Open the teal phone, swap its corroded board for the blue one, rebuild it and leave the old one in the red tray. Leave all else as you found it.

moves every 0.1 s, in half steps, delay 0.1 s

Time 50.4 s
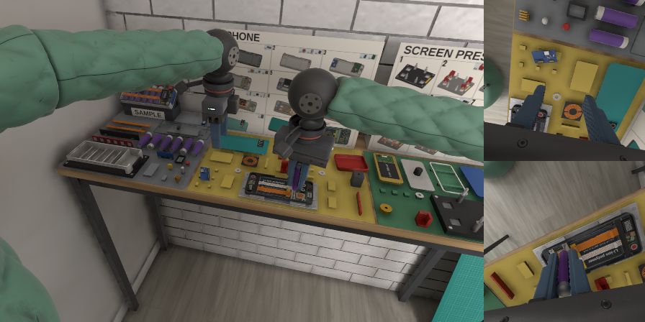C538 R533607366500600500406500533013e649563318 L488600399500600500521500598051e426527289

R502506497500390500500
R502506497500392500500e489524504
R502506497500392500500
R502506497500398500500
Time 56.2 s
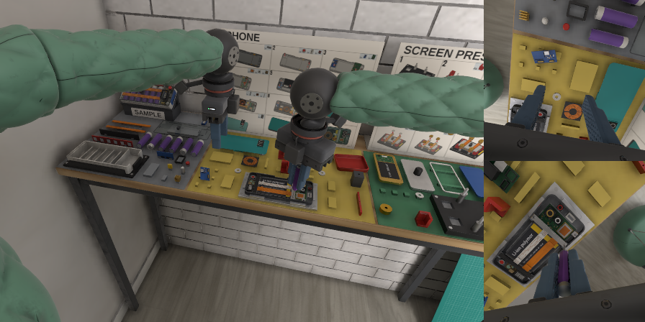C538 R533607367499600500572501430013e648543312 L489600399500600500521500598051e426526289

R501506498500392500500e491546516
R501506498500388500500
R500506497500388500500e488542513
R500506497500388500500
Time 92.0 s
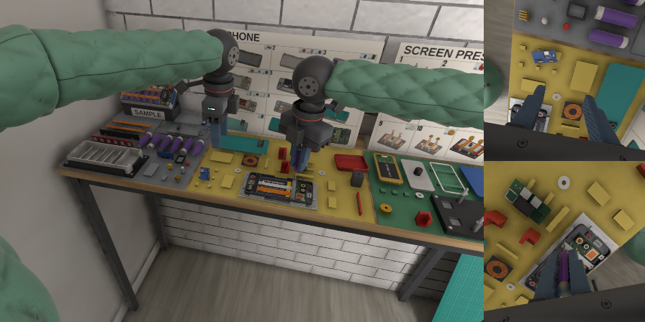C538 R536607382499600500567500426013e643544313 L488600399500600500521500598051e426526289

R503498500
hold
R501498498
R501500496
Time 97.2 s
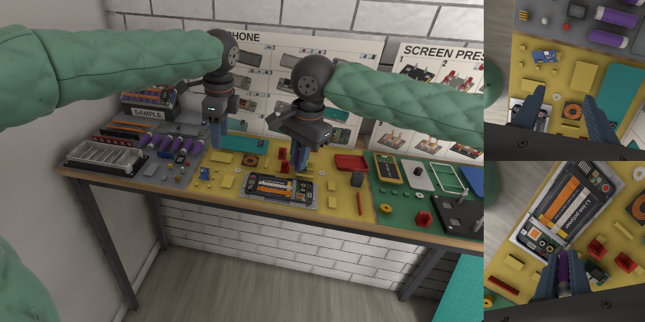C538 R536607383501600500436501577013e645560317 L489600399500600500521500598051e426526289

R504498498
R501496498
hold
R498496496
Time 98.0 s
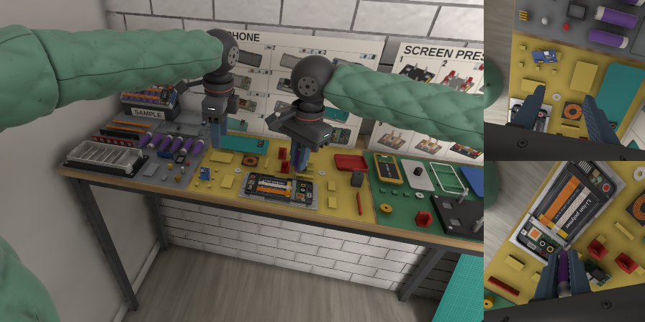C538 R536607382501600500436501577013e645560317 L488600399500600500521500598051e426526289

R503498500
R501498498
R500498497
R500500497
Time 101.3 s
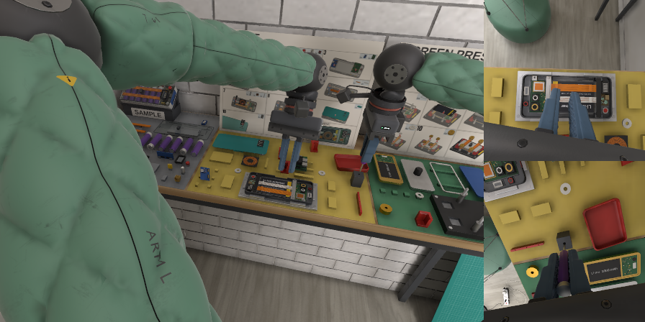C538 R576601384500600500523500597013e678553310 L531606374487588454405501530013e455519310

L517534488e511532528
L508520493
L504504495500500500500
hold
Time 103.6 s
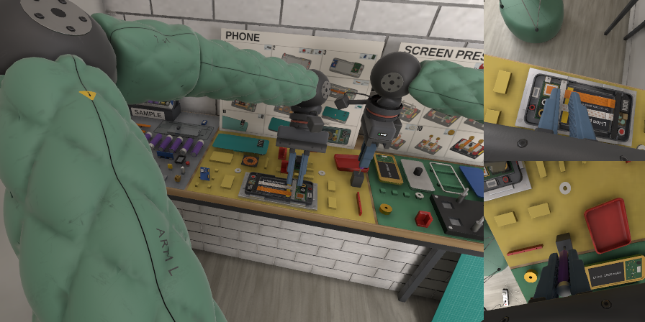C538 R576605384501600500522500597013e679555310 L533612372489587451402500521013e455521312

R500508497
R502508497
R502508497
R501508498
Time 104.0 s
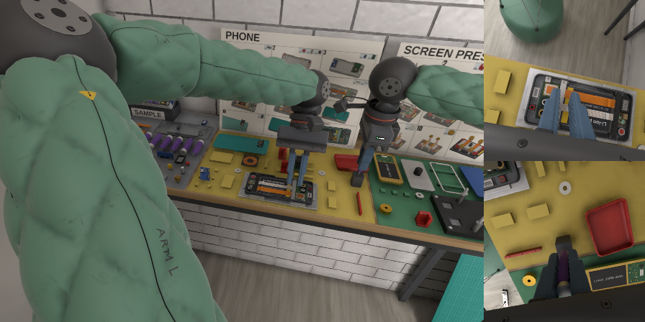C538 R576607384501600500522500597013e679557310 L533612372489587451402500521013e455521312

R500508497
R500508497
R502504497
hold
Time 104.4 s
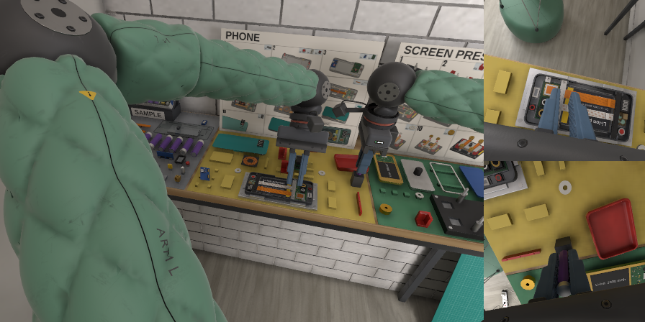C538 R576610384501600500522500597013e679558311 L533612372489587451402500521013e455521312

hold
R501498498500500500521 L501510498
L501524498
L501524498
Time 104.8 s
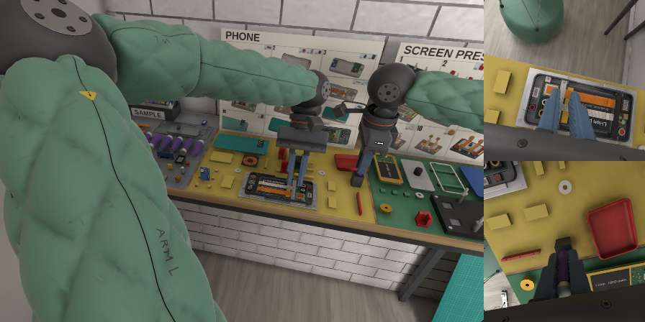C538 R576610384500600500522500597013e679558311 L533613372489587451402500521013e455522313

L502516497
L502508497
hold
hold
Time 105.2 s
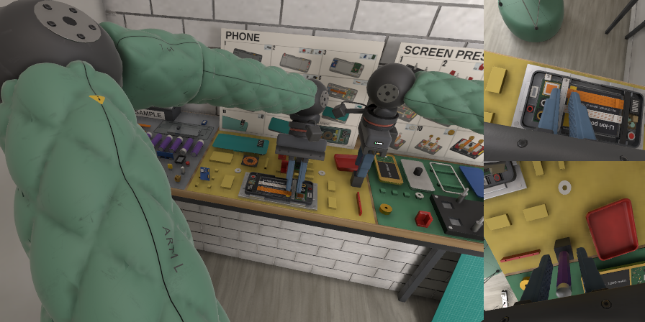C538 R576610384500600500522500597034e679558311 L534617372489587451402500521013e456523314

L501498498500500500497
hold
L501498498500500500497
L502498497500500500497
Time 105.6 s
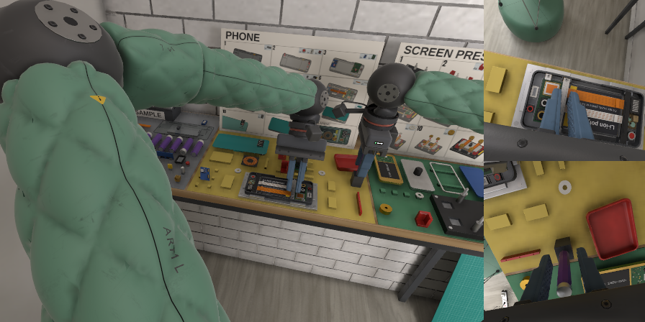C538 R576610384500600500522500597034e679558311 L534617372489586451402500521011e456523314

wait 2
L500496497
hold
L500492497
L502490497
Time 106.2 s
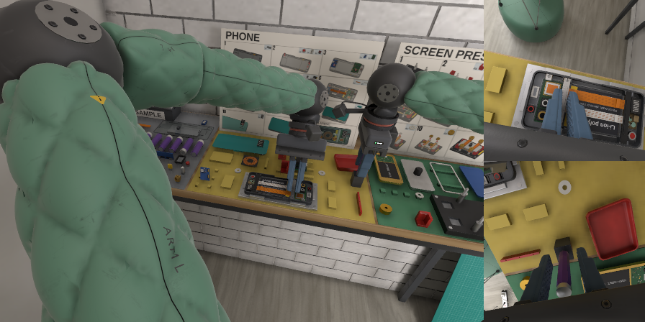C538 R576610384500600500522500597034e679558311 L534617372489586451402500521008e456523314

L502490497
hold
hold
hold
L496482505
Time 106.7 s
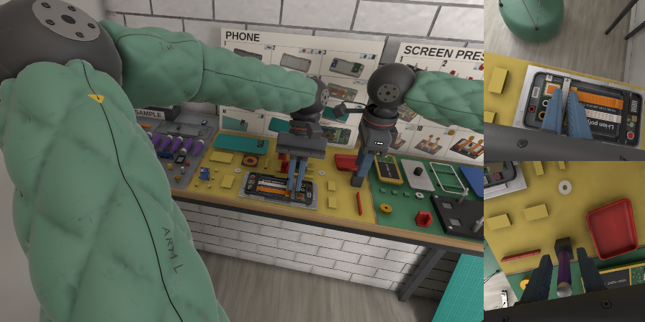C538 R576610384500600500522500597034e679558311 L534616372489586451402500521008e456523314

R500498497 L492468514
R486496499e473504509 L479470537
R467494500500500503500e460504513 L468478561
R450496493501500508500 L459488577
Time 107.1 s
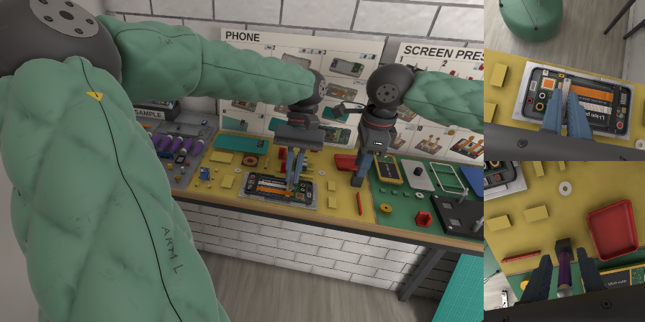C538 R575610384500600500522500597034e678558311 L531612376489586451402500521008e456522314

R443498479502500517512 L457498583
R442498464505500526500 L461510578
R446496452509500532500 L468520566
R450500450509500534500e530548500 L480526540
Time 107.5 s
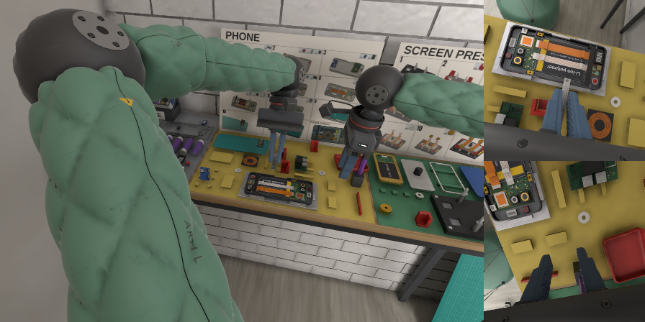C538 R563610381489599502522501598042e676561312 L523612394490586450402500521008e461526319

R452504454509500534500e527552501 L491528516
R457524465506500532500e524562501 L496520502
R466542479503500525500 L500508500
R477540490502498517500 L501502498
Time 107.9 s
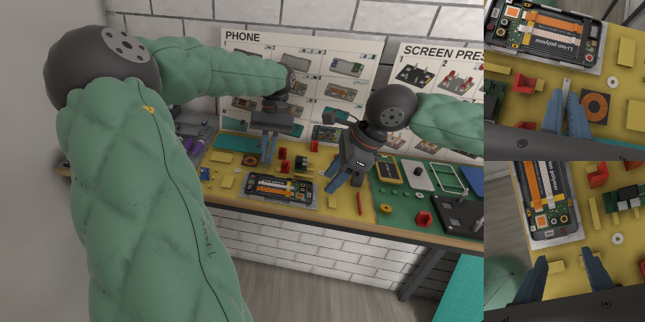C538 R552612372466594508522500598046e684569311 L519618400489586451402500521008e463530322

R486526495503498510500 L502500497500500500505
R494510498502500504500 L502498497
hold
hold
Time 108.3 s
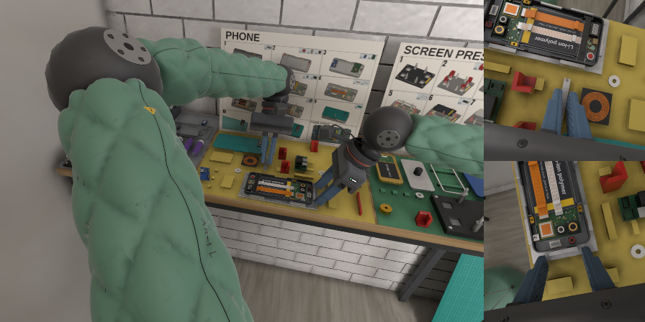C538 R548619371459591509522500598046e685577311 L519619400489586451402500521010e463531323

hold
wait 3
L501494496
hold
hold
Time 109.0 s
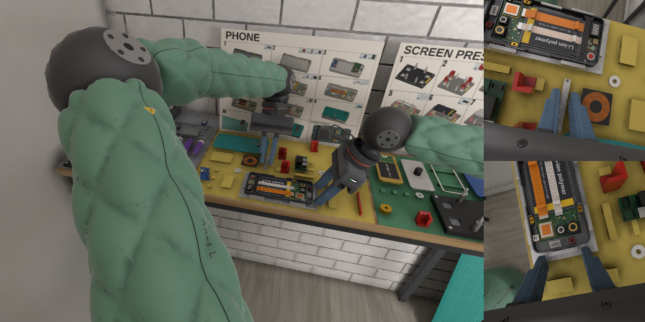C538 R548619371459591509522500598046e685577311 L520619400489586451402500521013e463531322

hold
L502484494503500500500
L497470488506500499500
R502496497 L490460470515500496500
L482462451526500495500
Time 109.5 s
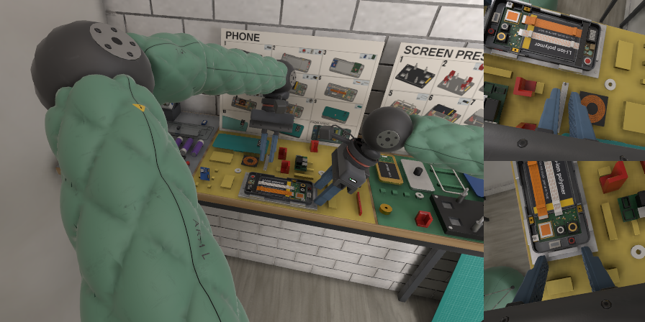C538 R548619371459591509522500598046e685577311 L519615398490588453402500521013e461529321

R497496498 L475474441535500494500
R493496500 L476488439536500492500
R489498502 L482502451526500495500
R488500503 L490508467515500496500
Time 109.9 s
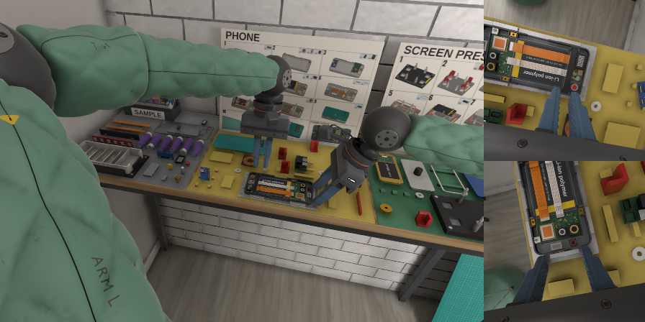C538 R548619371459591509522500598046e684577312 L514612386495597477402500522013e440524302

R480504503
R473508502 L499500494
R473504499
hold
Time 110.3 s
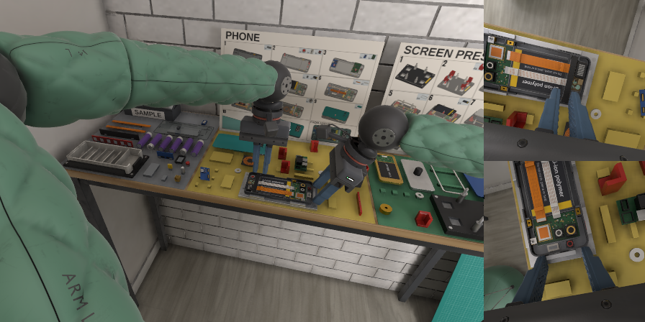C538 R548619372460591509522500598046e682577312 L514613384495598480402500522013e437525300

R473504499
hold
hold
hold
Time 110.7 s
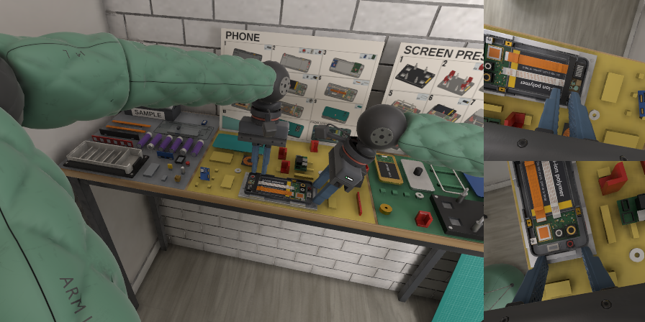C538 R548619372462592508521500598046e681576313 L513613384495598480402500522013e437525300

L497498498
L493498500
hold
hold
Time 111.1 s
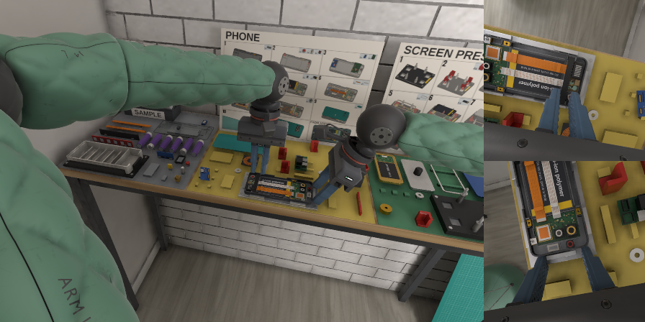C538 R548619372462592508521500598046e681576313 L513613384495598480402500522013e436526300

hold
L500512497
L500524497
L498524499500498500500
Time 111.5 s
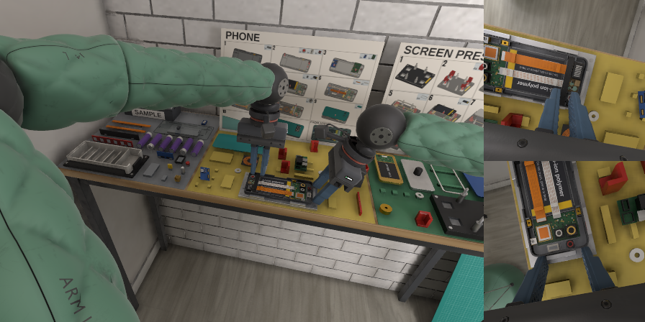C538 R548619372462592508521500598046e681576313 L513615384495598480402500522013e436526300

L498516499
L498508499
hold
L497498498500500500497
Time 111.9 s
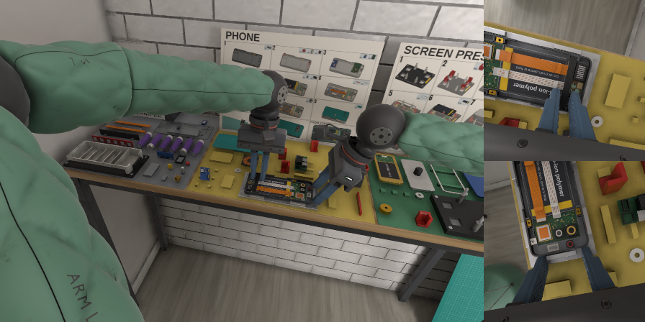C538 R548619372462592508521500598046e681576313 L513618384495598480402500521013e437527301

L497498498500500500497
hold
hold
L498498499500500500497
hold
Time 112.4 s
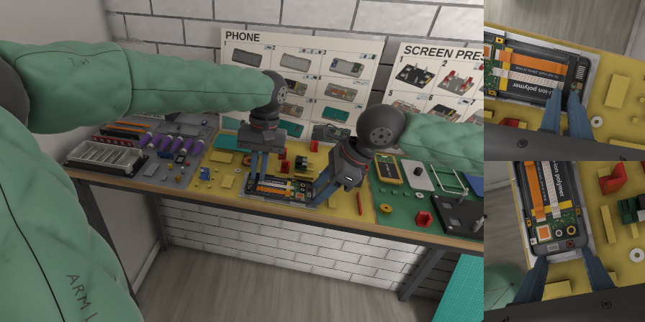C538 R548619372462592508521500598046e681576313 L513618384495598480402500521008e437527301

hold
L498496499
L498494499
L498492499
L498490499e508508513
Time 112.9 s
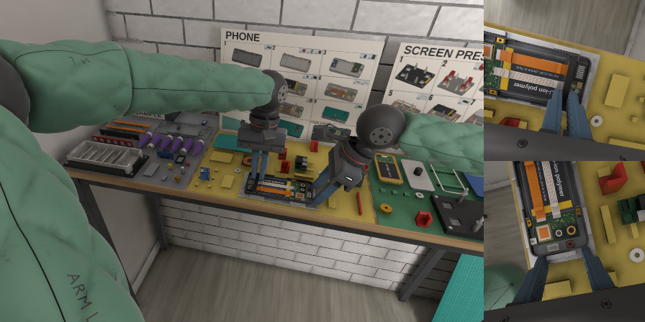C538 R548619372462592508521500598046e681576313 L513617384495598480402500521008e437527301

L498486499
L497486498
hold
hold
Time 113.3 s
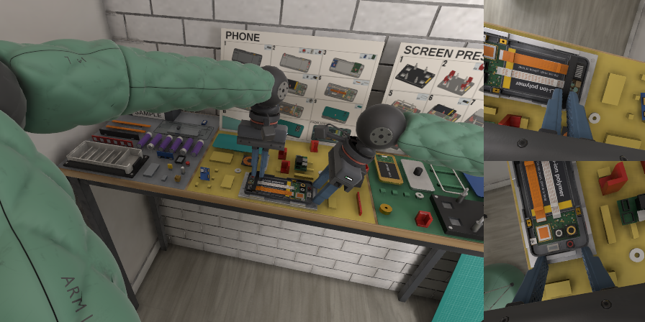C538 R548619372462592508521500598046e681576313 L513615384495598480402500521008e436527301

hold
hold
L490486500
L479476501
L455478506
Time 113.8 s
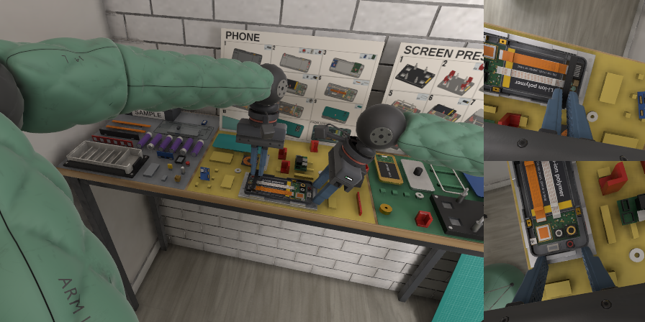C538 R548619372462592508521500598046e681576313 L512614384495598480402500521008e436527300

L434488508
L427508510
L436524509
L458530506500502500500
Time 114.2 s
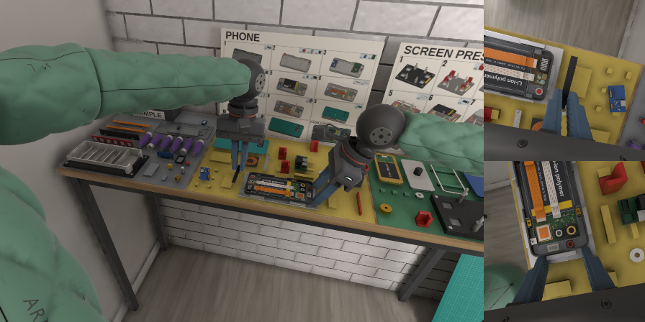C538 R548619372462592508521500598046e681576313 L499613387496598480402500521008e430529296

L482528501
L493518500
L498508499
L498504499
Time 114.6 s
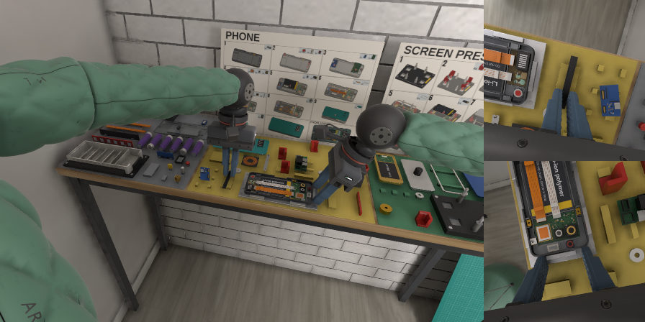C538 R548619372462592508521500598046e681576313 L495619387496598480402500522008e428532296

L500502497500500500505
hold
hold
L498498499
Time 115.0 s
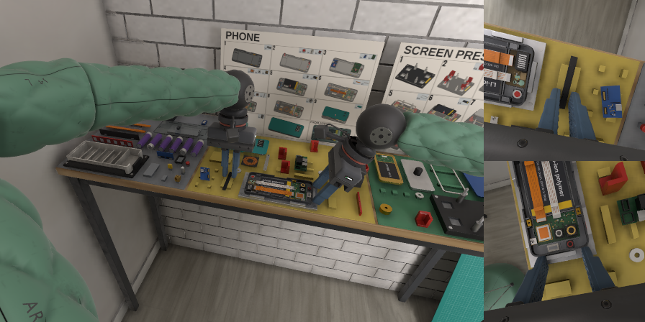C538 R548619372462592508521500598046e681576313 L495619387495598479402500522013e428533296

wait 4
L500498497
hold
hold
hold
L502482497
L510468493503500500500
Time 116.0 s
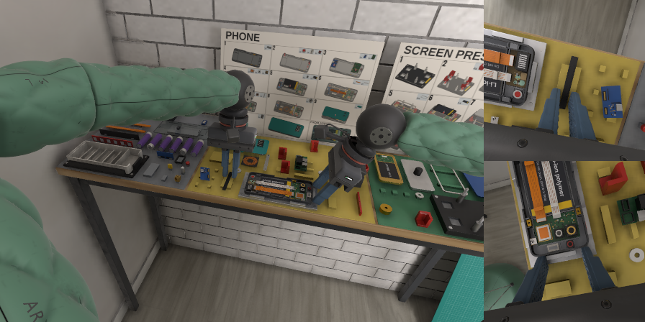C538 R548619372462592508521500598046e681576313 L495619387495598479402500522013e428533296

L530460483508500499500
L550464470512500497540
L568476464515500496540
L576490460518498496540e510490503
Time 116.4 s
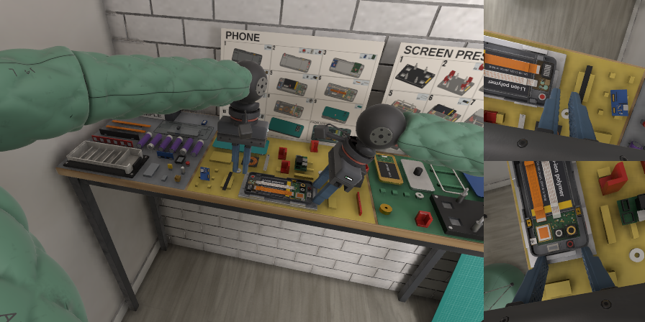C538 R548619372462592508521500598046e681576313 L506612382497599488402500522019e428528293

L576496460516498495540e512490507
L572498462515500496533e517488510
L552504471510500497500
L532512481507500498500
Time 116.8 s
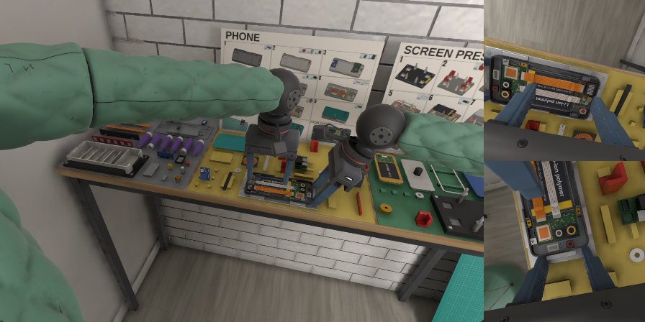C538 R548619372462592508521500598046e681576313 L519612375499600498402499521074e429526292

L514508491
hold
hold
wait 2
L497510498
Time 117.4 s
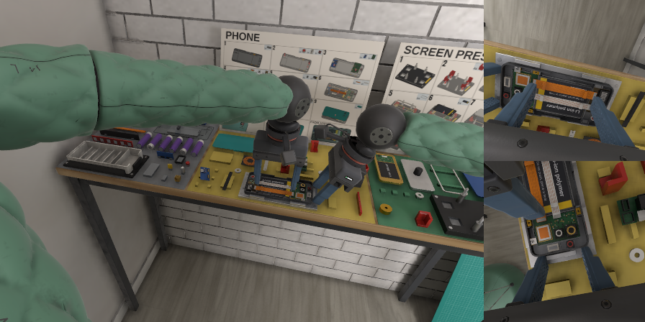C538 R548619372462592508521500598046e681576313 L522613373500600500402500521074e429526292

L497522498
L496524499
L496518499
L498508499
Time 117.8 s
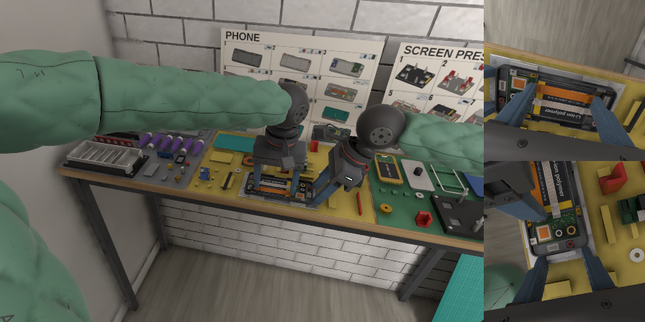C538 R548619372462592508521500598046e681576313 L522617373500600500402500521074e429527293

hold
hold
L497498498500500500480
hold
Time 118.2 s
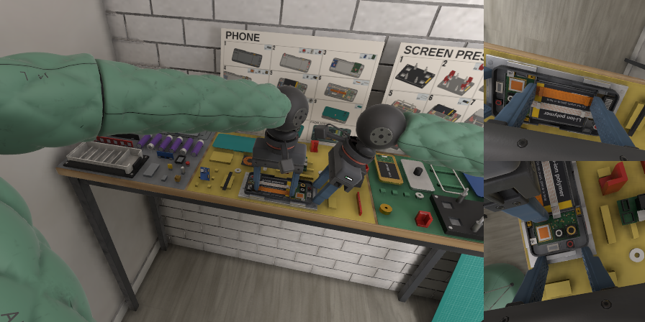C538 R548619372462592508521500598046e681576313 L522618373500600500402500521074e430527293

hold
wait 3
L498496499
L498492499
L498488499
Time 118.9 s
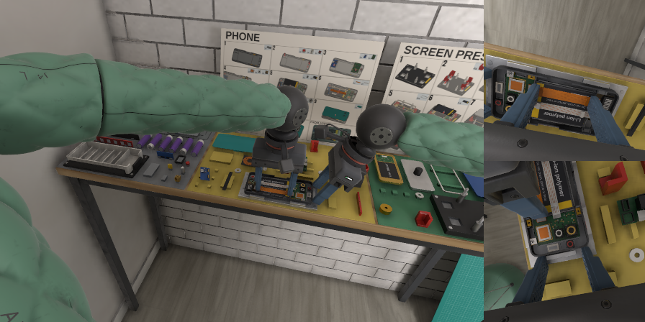C538 R548619372462592508521500598046e681576313 L522618373500600500402500521066e429527293

L498486499
L498486499
hold
hold
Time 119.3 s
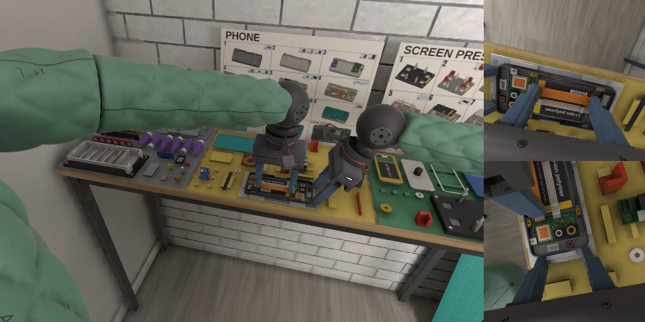C538 R548619372462592508521500598046e681576313 L522616373500600500402500521066e430526293

L497498498
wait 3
L491484506
L480472517
L458476536
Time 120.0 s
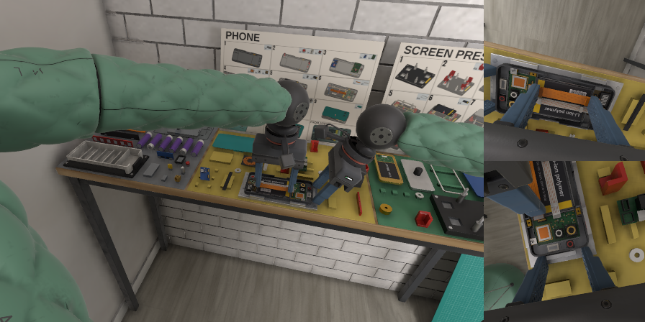C538 R548619372462592508521500598046e681576313 L522615374500600500402500521066e429526292

L436488554
L423496565
L421498568
L420498570
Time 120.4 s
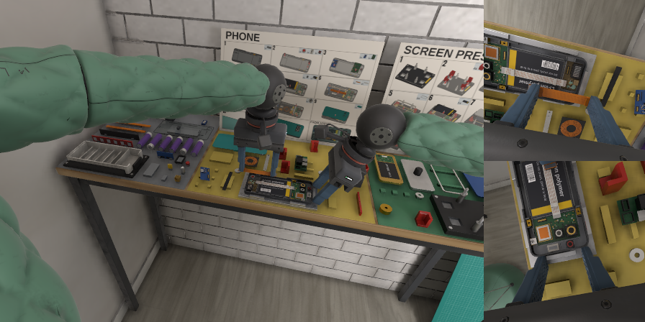C538 R548619372462592508521500598046e681576313 L510612384500600500402500521066e427528292

L422500566e506522525
L427510563
L435520556
L458530536
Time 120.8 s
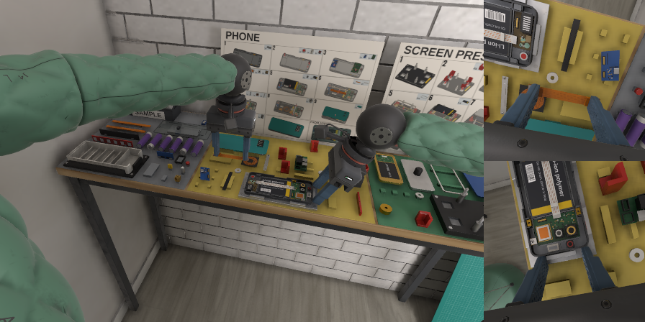C538 R548619372462592508521500598046e681576313 L494612400500600499402500521066e426533294

L480532517
L493522502
L498512499500502500510
L500504497501502498509
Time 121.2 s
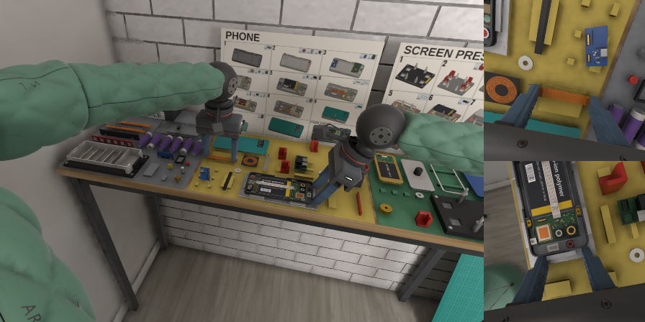C538 R548619372462592508521500598046e681576313 L488619405500600500402500521066e427536296

hold
hold
hold
hold
L502482497
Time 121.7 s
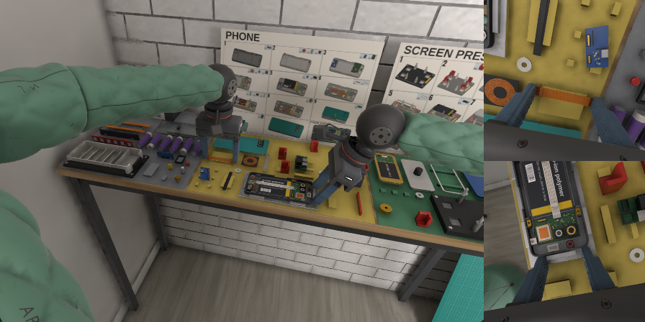C538 R548619372462592508521500598046e681576313 L488620405500600500402500522075e426536296

L510466490
L529458475
L551462459
L567476448
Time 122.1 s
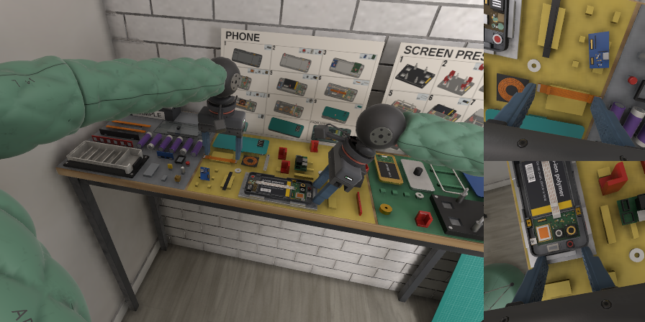C538 R548619372462592508521500598046e681576313 L491614403500600500402500522075e426534295

L576490442
L579496439
L579498439498498499500e525484517
L575498441e527484518
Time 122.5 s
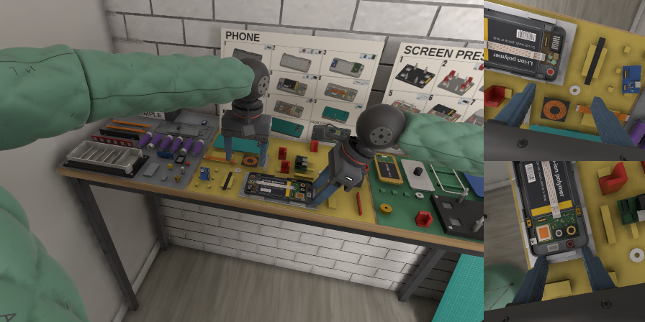C538 R548619372462592508521500598046e681576313 L507612391500600501402500522075e428529293

L569500445e528484519
L551504459500500500500e526488522
L533510473
L514508488
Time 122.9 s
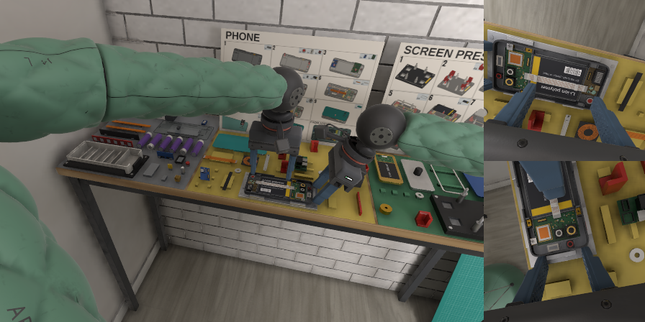C538 R548619372462592508521500598046e681576313 L521612380500600500402500521075e432525295

hold
hold
hold
hold
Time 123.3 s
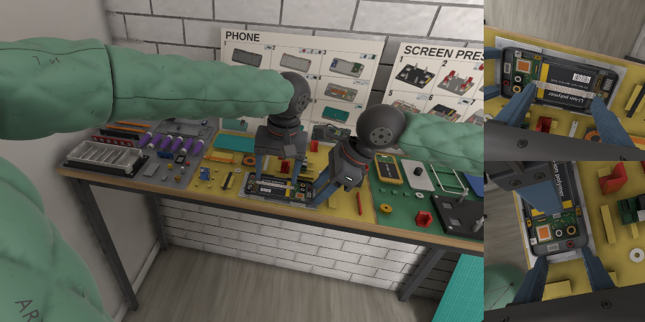C538 R548619372462592508521500598046e681576313 L523613378500600500402500521075e432525295

L497510498
L498522499
L498524499
L498516499
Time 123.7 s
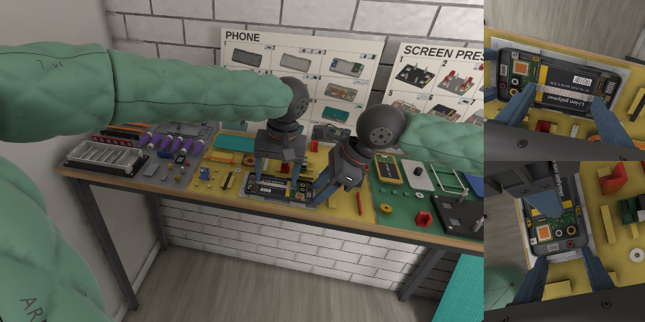C538 R548619372462592508521500598046e681576313 L523616378500600500402500521075e432526296

L497508498
hold
hold
L498498499500500500479
hold
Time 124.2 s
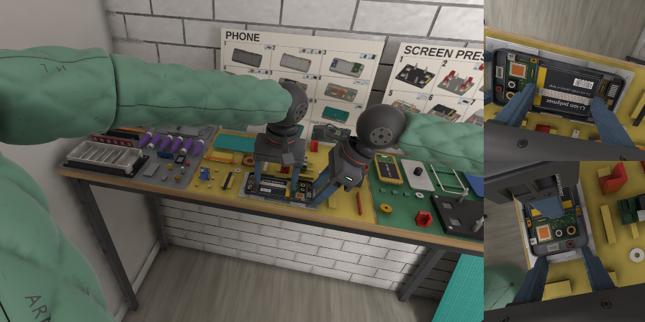C538 R548619372462592508521500598046e681576313 L523618378500600500402500521075e432526296

hold
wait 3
L498496499
L498492499
L498488499
